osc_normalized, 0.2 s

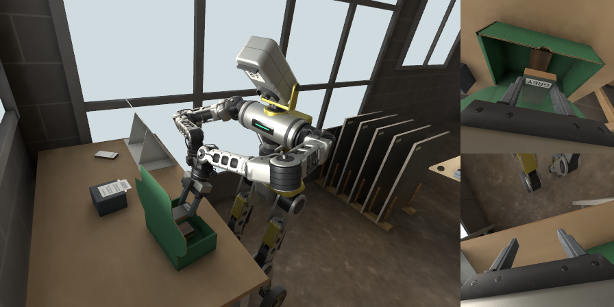R 291 -182 88, -8 2 -100, 20 98 1, 79. L 473 7 131, 42 -1 -91, 2 100 1, 55. Base. Camera 837 588 736, -61 -63 -48, -75 65 8

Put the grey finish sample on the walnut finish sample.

[0.000, 0.000, 0.000, 0.000, 0.000, 0.000, -0.44, 0.011, -0.002, -0.065, 0.000, 0.000, 0.000, 0.18, 0.000, 0.000, 0.000]
